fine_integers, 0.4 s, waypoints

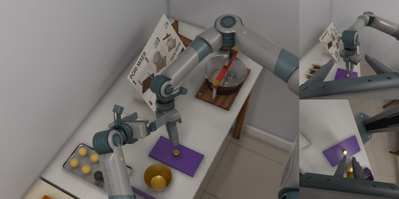R 546 -71 126, -26 22 -94, -72 60 34, 24. L 609 -13 334, -14 -84 -52, -92 -8 39, 128. Base. Camera 239 680 1448, 29 -54 -79, -91 -41 -5
54614,-7080,12562,12528,-26767,-4739,2365,60914,-1260,33429,17462,-12817,5440,12800,0,0,0

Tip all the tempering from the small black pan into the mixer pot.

54639,-7141,12517,12523,-26773,-4751,2365,60969,-1358,33388,17487,-12800,5418,12800,-7751,-93,-2090
